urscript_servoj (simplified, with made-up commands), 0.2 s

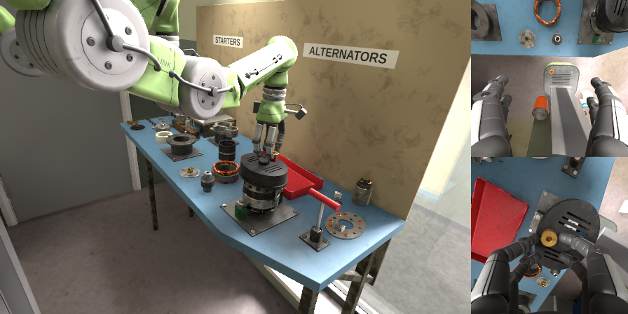R joints -19 14 39 49 134 128 -54, 558 -34 189, 0 0 -100, -89 -45 0, 31, tips 18 -24 147, 18 23 147, -18 23 146, -18 -23 147. L joints -8 -57 93 81 106 164 -156, 355 159 299, 0 0 -100, 0 -100 0, 126, tips 18 74 147, 18 -74 147, -18 -74 147, -18 74 147. Torso joints 839. Base. Camera 68 -541 500, 54 72 -43, 81 -58 4
right: servoj([-0.3297, 0.2472, 0.6852, 0.8573, 2.3392, 2.2420, -0.9378])
right: rq_move(193)
right: set_thumb([0.018, -0.024, 0.147])
right: set_index([0.018, 0.023, 0.147])
right: set_middle([-0.018, 0.023, 0.146])
right: set_ring([-0.018, -0.023, 0.147])
left: servoj([-0.1435, -0.9864, 1.6298, 1.4166, 1.8501, 2.8558, -2.7189])
left: rq_move(0)
left: set_thumb([0.018, 0.074, 0.147])
left: set_index([0.018, -0.074, 0.147])
left: set_middle([-0.018, -0.074, 0.147])
left: set_ring([-0.018, 0.074, 0.147])
set_torso([0.839])
set_base([0.000, 0.000, 0.0000])

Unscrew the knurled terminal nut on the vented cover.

right: servoj([-0.3267, 0.3177, 0.5846, 0.8923, 2.3354, 2.2485, -0.4294])
right: set_thumb([0.018, -0.023, 0.147])
right: set_index([0.018, 0.023, 0.146])
right: set_middle([-0.018, 0.023, 0.147])
right: set_ring([-0.018, -0.023, 0.146])
set_base([0.000, 0.000, 0.0001])
